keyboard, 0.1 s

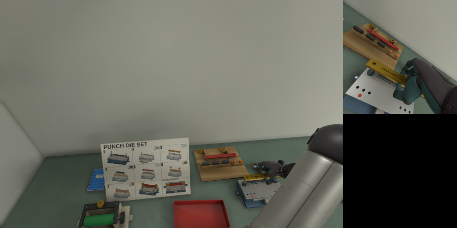R 458 750 454, -9 100 -1, -9 0 100, 11, tips 17 30 107, 18 66 108, 6 45 63, -10 43 55, -22 42 51. Base. Camera 846, 0 61 79, 100 0 0

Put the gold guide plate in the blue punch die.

> d1 f1 x11
